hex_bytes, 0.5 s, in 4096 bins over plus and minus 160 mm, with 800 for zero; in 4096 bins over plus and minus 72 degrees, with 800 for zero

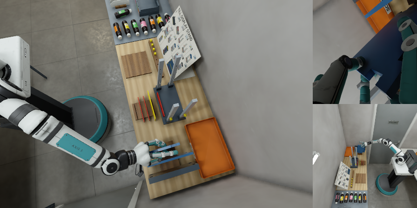R 57 744 20, 88 41 24, -26 0 97, 10, tips 0 -12 148, 89 -29 145, 7 11 147, -8 11 146, -90 -29 145. Base. Camera 1026, 3 95 31, 100 -3 0

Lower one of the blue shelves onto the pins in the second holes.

7817FF8047FF7F27FBFFF8008008008008008008047F28007F5809812800800800800800800
